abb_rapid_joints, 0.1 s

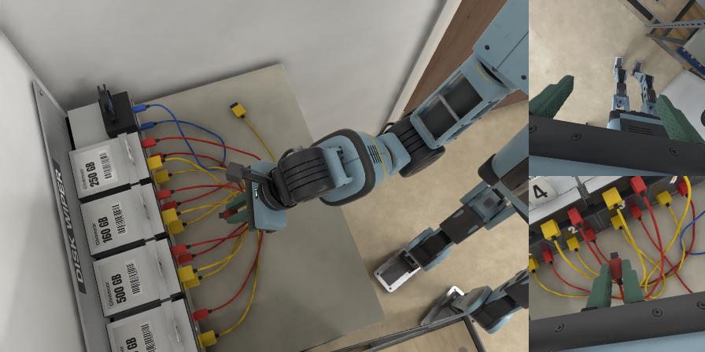R joints 23 5 11 114 -13 -98 19, 465 -406 139, 47 -35 -81, -59 -80 1, 15. L joints 111 50 -74 129 114 -104 83, 292 199 385, 0 0 -100, 0 -100 0, 110. Torso joints 519. Camera 599 -167 1030, -23 -27 -93, -75 66 0
T_ROB_R: MoveAbsJ [22.6,5.1,10.9,114.4,-13.0,-97.8,19.4], vmax, fine, tool0;
T_ROB_R: g_MoveTo 14.7;
T_ROB_L: MoveAbsJ [110.9,50.2,-74.3,128.7,114.2,-104.1,82.9], vmax, fine, tool0;
T_ROB_L: g_MoveTo 110.0;
Set_torso [519.2];

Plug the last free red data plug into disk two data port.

T_ROB_R: MoveAbsJ [27.5,4.3,6.1,108.3,-10.0,-95.4,15.7], vmax, fine, tool0;
T_ROB_R: g_MoveTo 0.0;
T_ROB_L: MoveAbsJ [110.8,50.2,-74.3,128.7,114.1,-104.1,82.8], vmax, fine, tool0;
